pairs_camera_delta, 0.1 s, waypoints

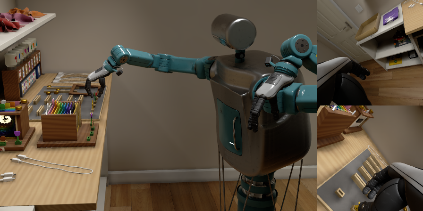R -291 -51 1963, -9 89 45, -99 -5 -10, 16, tips 15 31 125, 24 62 125, 7 62 126. L 295 44 1188, 0 95 30, 73 -20 65, 96, tips 15 12 123, 21 -106 124, 4 -106 125. Base. Camera 638, 1 -96 -30

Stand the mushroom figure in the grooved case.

R: position x=-10 y=-24 z=+76 rotation rx=+0.5 ry=-1.2 rz=-0.2 grip=-1 thumb thumb_x=+0 thumb_y=+1 thumb_z=+0 index index_x=+0 index_y=-1 index_z=+0 middle middle_x=+0 middle_y=+0 middle_z=+0 | L: position x=+1 y=+1 z=+1 rotation rx=-0.2 ry=+0.6 rz=+0.1 | base forward=+0 left=+1 turn_left=+0.0
